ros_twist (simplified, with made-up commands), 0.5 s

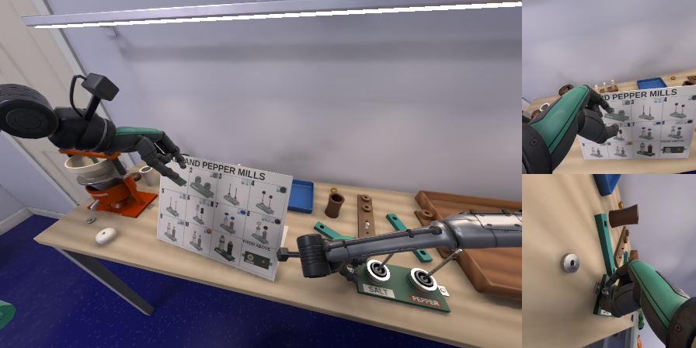R 381 -164 25, -15 -60 -79, 97 -25 1, 14, tips 15 26 125, 15 67 125, 7 44 74, -10 41 66, -22 39 60. L 399 284 276, 9 -46 -88, -98 -18 0, 14, tips 15 -26 124, 15 -67 126, 6 -43 74, -10 -40 66, -22 -39 60. Base. Camera 122 20 507, 77 19 -61, 22 -98 -2

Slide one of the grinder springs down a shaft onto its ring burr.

right_twist: {linear: {x: 0.000, y: 0.000, z: 0.000}, angular: {x: 0.00, y: 0.00, z: 0.00}}
right_gripper: {position: 0.001}
right_thumb: {thumb_x: 0.000, thumb_y: 0.018, thumb_z: 0.000}
right_index: {index_x: 0.001, index_y: -0.018, index_z: 0.000}
right_middle: {middle_x: 0.000, middle_y: 0.000, middle_z: 0.000}
right_ring: {ring_x: 0.000, ring_y: 0.000, ring_z: 0.000}
right_little: {little_x: 0.000, little_y: 0.000, little_z: 0.000}
left_twist: {linear: {x: 0.000, y: 0.000, z: 0.000}, angular: {x: 0.00, y: 0.00, z: 0.00}}
left_gripper: {position: 0.013}
left_thumb: {thumb_x: 0.000, thumb_y: 0.000, thumb_z: 0.000}
left_index: {index_x: 0.000, index_y: 0.000, index_z: 0.000}
left_middle: {middle_x: 0.000, middle_y: 0.000, middle_z: 0.000}
left_ring: {ring_x: 0.000, ring_y: 0.000, ring_z: 0.000}
left_little: {little_x: 0.000, little_y: 0.000, little_z: 0.000}
cmd_vel: {linear: {x: 0.000, y: 0.000}, angular: {z: 0.000}}
